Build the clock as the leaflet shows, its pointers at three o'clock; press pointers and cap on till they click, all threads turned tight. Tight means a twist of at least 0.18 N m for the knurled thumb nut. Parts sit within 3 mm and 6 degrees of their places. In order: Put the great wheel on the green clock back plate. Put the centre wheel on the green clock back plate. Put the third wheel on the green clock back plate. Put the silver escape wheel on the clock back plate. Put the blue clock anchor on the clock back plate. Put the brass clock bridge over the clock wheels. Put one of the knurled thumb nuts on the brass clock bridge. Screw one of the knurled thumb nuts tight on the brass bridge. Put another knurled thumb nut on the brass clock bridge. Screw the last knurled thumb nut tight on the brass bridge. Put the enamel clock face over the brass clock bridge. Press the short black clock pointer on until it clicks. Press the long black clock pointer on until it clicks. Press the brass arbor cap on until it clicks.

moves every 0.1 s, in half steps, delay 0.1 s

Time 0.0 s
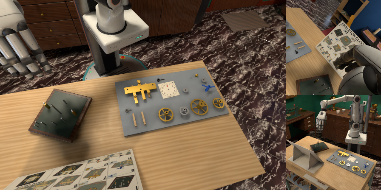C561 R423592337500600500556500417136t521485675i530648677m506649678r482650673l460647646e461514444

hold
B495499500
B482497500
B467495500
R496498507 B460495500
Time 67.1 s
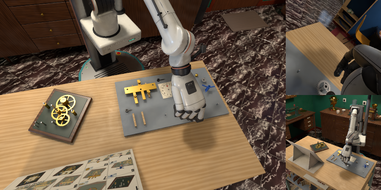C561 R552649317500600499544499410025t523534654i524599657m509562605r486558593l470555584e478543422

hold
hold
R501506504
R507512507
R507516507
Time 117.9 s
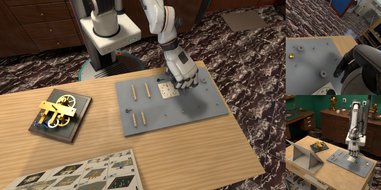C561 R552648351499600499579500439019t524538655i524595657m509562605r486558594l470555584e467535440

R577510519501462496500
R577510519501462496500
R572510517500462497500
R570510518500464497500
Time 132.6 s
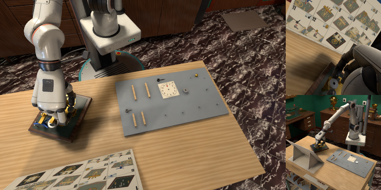C561 R436648313500600500496500400013t518541655i532588656m509563602r486559590l469558582e447534435

Rt494506499i505494499
Rt501507499i499494498
Rt505507499i496493498
Rt505505500i496495499
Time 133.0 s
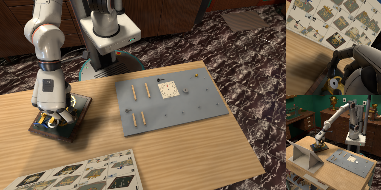C561 R436648313500600500496500400001t510549654i539580655m509563602r486559590l469558582e447535435

hold
Rt505502499i496498499
Rt506501498i495498498
Rt508501498i494498498
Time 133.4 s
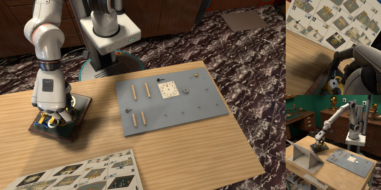C561 R436648313499600500496500400002t513549655i536581656m509563602r486559590l469558582e447534435

Rt509502499i494498498
Rt509503499i494498498
Rt509504498i495497498
R501500501t508505498
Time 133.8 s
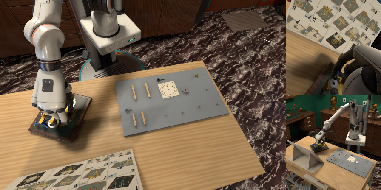C561 R436648313500600500496500400008t521545655i527585656m509563602r486559590l469558582e447534435

Rt505500500i498500500
Rt503498500i499503500
Rt502496500i499505500
Rt498497500i501504500
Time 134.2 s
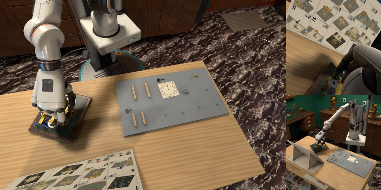C561 R436648313500600500496500400012t526542655i525588656m509563602r486559590l469558582e447535435

Rt492499500i507501500
Rt486503500i512497500
Rt486506500i514494500
Rt491506499i508494499
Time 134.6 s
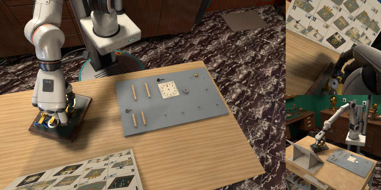C561 R436648313499600500496500400012t514542655i535588656m509563602r486559590l469558582e447535435

Rt498506499i501494499
Rt503507499i496493499
Rt505507499i496493499
Rt505504500i497496499
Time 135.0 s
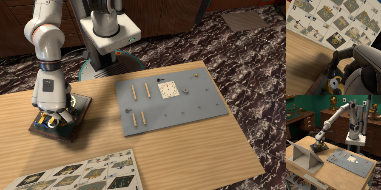C561 R436648313500600500496500400000t510550654i538580656m509563602r486559590l469558582e447535435

Rt506503499i497497498
Rt506502499i495498498
Rt508501498i495499498
Rt509501498i494498498
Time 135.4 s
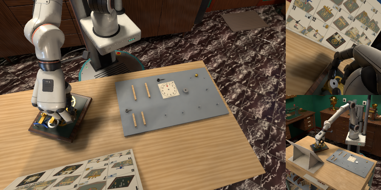C561 R436648313500600500496500400003t513548655i535581657m509563602r486559590l469558582e447535435

Rt510502498i494498498
Rt509503498i494497498
Rt508505498
Rt507505498i498496498
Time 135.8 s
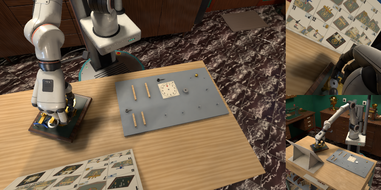C561 R436648313500600500496500400008t523544655i527584656m509563602r486559590l469558582e447535435

Rt504499500i499502500
Rt502496500i499505500
Rt500496500
Rt494498500i504502500
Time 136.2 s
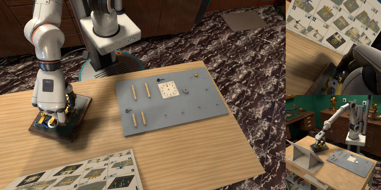C561 R436648313500600500496500400013t526542655i525588656m509563602r486559590l469558582e447535435

Rt488501500i510499500
Rt485505500i514495500
Rt489506499i511494499
Rt496506499i504494499
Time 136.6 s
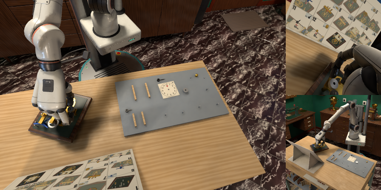C561 R436648313499600500496500400008t510545654i540585656m509563602r486559590l469558582e447535435

Rt502507500i498494499
Rt504507499i495493498
Rt505505500i496495499
Rt505503499i497497499
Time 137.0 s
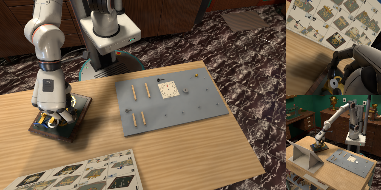C561 R436648313500600500496500400000t511550654i538580656m509563602r486559590l469558582e447535435

Rt505502499i496498499
Rt507502498i495498498
Rt508502498i494498498
Rt509502498i494498498
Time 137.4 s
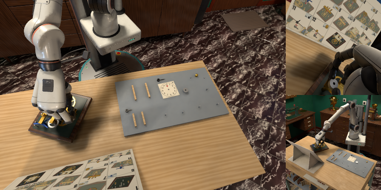C561 R436648313500600500496500400005t515547655i533582656m509563602r486559590l469558582e447535435

Rt509503498i494497498
Rt509504498i495497498
Rt508505498
Rt505500500i499501500
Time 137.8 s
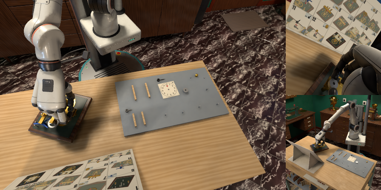C561 R436648313500600500496500400009t524544655i526585656m509563602r486559590l469558582e447535435

Rt503497500i499504500
Rt501496500i499505500
Rt497497499i502503499
Rt490500500i508500500
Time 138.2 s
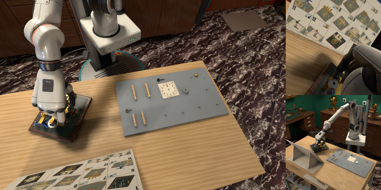C561 R436648313500600500496500400014t526540655i525589656m509563602r486559590l469558582e447535435

Rt486504500i513496500
Rt486506500i513494500
Rt493506499i507494499
Rt500507499i500494499
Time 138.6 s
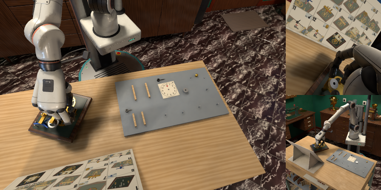C561 R436648313499600500496500400006t509546654i541584656m509563602r486559590l469558582e447535435

Rt504507499i496493498
Rt505507500i496494499
Rt505504500i497496499
Rt505503499i496497499
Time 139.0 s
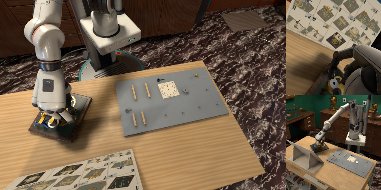C561 R436648313499600500496500400000t511550655i538580656m509563602r486559590l469558582e447534435

Rt506502498i495498498
Rt508501498i494498498
Rt509502499i494498498
Rt510503499i494498498
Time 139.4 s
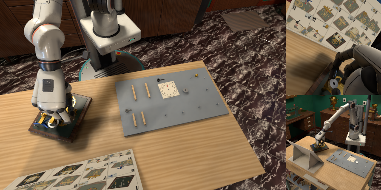C561 R436648313499600500496500400006t516546655i532583657m509563602r486559590l469558582e447535435

Rt510504498i495497498
Rt509505498i496496498
hold
Rt503498499i499502499
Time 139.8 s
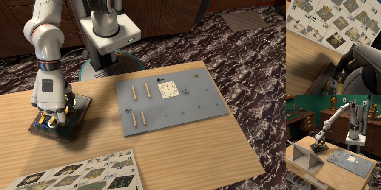C561 R435648313500600500496500400009t524544655i526585657m509563602r486559590l469558582e447535435

Rt502496499i499505499
Rt500496500i500504500
Rt494498500i506502500
Rt487502500i512498500
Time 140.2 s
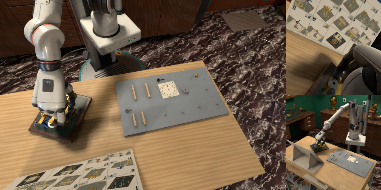C561 R436648313500600500496500400015t525540655i525589656m509563602r486559590l469558582e447535435

Rt485506500i514494500
Rt490507500i509493500
Rt497506500i502494500
Rt502507499i497494499
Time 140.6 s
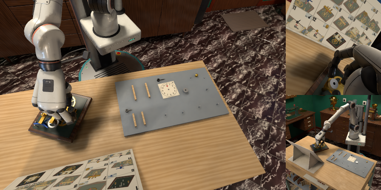C561 R436648313499600500496500400005t509546655i541583656m509563602r486559590l469558582e447535435

Rt505507499i496494498
Rt505505499
Rt505503499i496496498
Rt506502498i495497498
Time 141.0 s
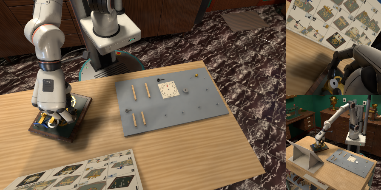C561 R436648313499600500496500400002t511549655i538581656m509563602r486559590l469558582e447534435

Rt507502498i494498498
Rt509502498i494498498
Rt510503498i494497498
Rt509504498i494497498
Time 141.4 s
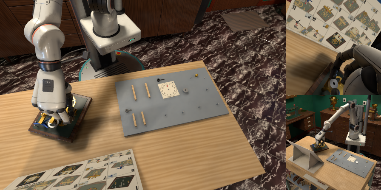C561 R436648313499600500496500400006t517546655i532584657m509563602r486559590l469558582e447535435

Rt508504498i495496498
Rt506505498
Rt503499500i499501500
Rt502496500i500504500
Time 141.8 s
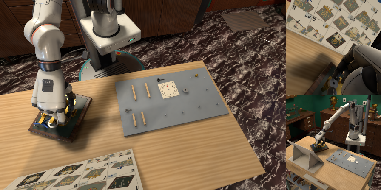C561 R436648313500600500496500400009t525544655i525585657m509563602r486559590l469558582e447535435

Ri499505499
Rt496497499i503503499
Rt489500500i509500500
Rt485504500i514496500
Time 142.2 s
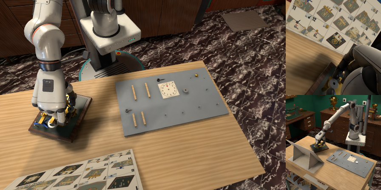C561 R436648313500600500496500400015t521540654i530589656m509563602r486559590l469558582e447535435

Rt487506500i512494500
Rt494507500i505494500
Rt501507499i499494499
Rt505507499i496493498
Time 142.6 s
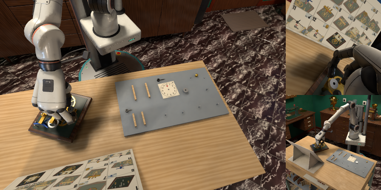C561 R436648313499600500496500400004t509547655i540583656m509563602r486559590l469558582e447535435

Rt505505499i496495498
Rt505503499
Rt505502499i496497499
Rt506502499i495498499
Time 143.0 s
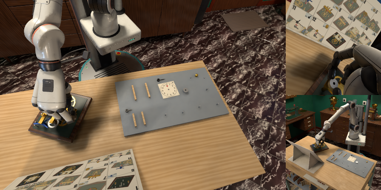C561 R436648313499600500496500400002t512549655i537581656m509563602r486559590l469558582e447535435

Rt508502498i494498498
Rt509502498i494498498
Rt509503498i494498498
Rt509504498i495497498
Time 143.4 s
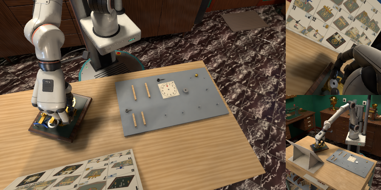C561 R436648313500600500496500400007t520545655i529584656m509563602r486559590l469558582e447535435

Rt508504498
Rt504500500i498501500
Rt503497500i499503500
Rt502496500i499505500
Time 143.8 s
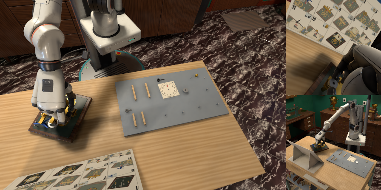C561 R436648313500600500496500400009t525544655i525585656m509563602r486559590l469558582e447535435

Rt498496500i501504500
Rt492499500i507501500
Rt486503500i512497500
Rt485506500i513494500
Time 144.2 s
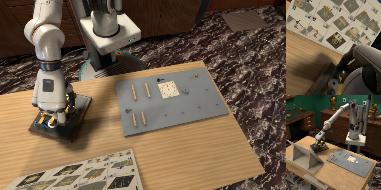C561 R436648313500600500496500400015t520540655i530589656m509563602r486559590l469558582e447535435

Rt491506499i508494499
Rt499506499i502494499
Rt504507499i497493499
Rt505507499i496493498
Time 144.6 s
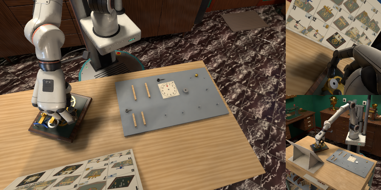C561 R436648313499600500496500400001t511549654i539580656m509563602r486559590l469558582e447535435

Rt504504500i496496499
Rt504503499i496498498
Rt506502499i496498498
Rt508501498i495498498
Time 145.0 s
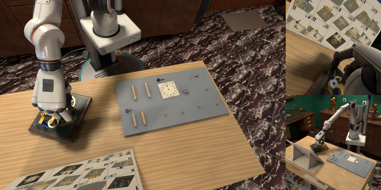C561 R436648313499600500496500400001t512549655i537581656m509563602r486559590l469558582e447534435

Rt509501498i494498498
Rt509502498i493498498
Rt509503498i494497498
Rt508504498i496497498
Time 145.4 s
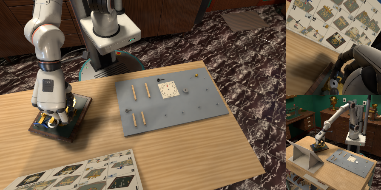C561 R436648313500600500496500400007t520545654i529584656m509563602r486559590l469558582e447535435

Rt506505498
Rt503499500i499502500
Rt502496500i499505500
R501500501t500496500
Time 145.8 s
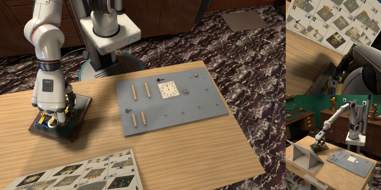C561 R436648313500600500496500400010t525543654i525586656m509563602r486559590l469558582e447535435

Rt495498500i504502500
Rt488501500i510499500
Rt485505500i514495500
Rt489506500i511494500
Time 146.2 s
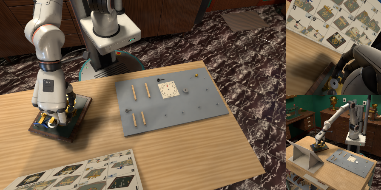C561 R436649313500600500496500400011t514542654i536587656m509563602r486559590l469558582e447535435

Rt495506500i504494499
Rt502507499i498494498
Rt505507499i496493498
Rt505505499i496495499
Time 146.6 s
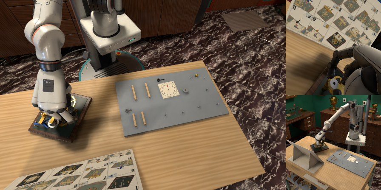C561 R436649313499600500496500400000t511550654i539580655m509563602r486559590l469558582e447535435

Rt505503499i497497499
Rt505502499i496498499
Rt507502499i495498499
Rt508502498i494499498
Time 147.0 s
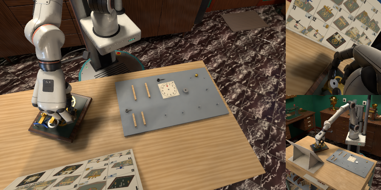C561 R436648313500600500496500400002t513548655i536581656m509563602r486559590l469558582e447535435

Rt509502498i494498498
Rt509503498i494498498
Rt509504498i495497498
Rt508505498
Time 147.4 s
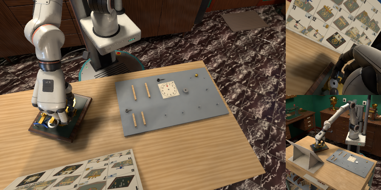C561 R436649313500600500496500400008t521545655i528584656m509563602r486559590l469558582e447535435

Rt505500500i499501500
Rt502497500i499504500
Rt501496500i499505500
Rt497497500i502503500
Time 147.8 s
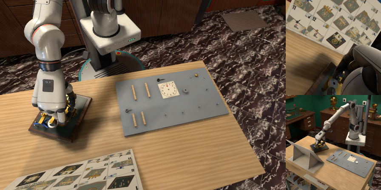C561 R436649313500600500496500400013t526542655i525588656m509563602r486559590l469558582e447535435

Rt491499500i509500500
Rt486503500i513496500
Rt486506500i512494500
Rt492507499i506494499
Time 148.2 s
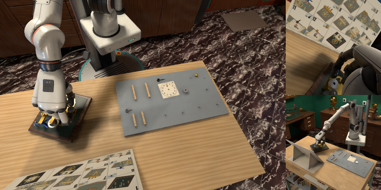C561 R436649313499600500496500400011t514542655i537587656m509563602r486559590l469558582e447535435

Rt499507499i500494499
Rt504507499i496493499
Rt505506499i496494499
Rt505503500i497497499
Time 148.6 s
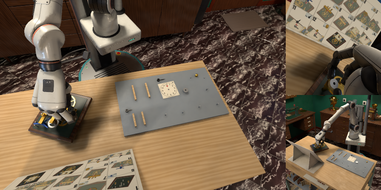C561 R436649313500600500496500400000t511550654i538580656m509563602r486559590l469558582e447535435

Rt506502499i497498498
Rt507502499i496498498
Rt508501498i495498498
Rt509502498i494498498
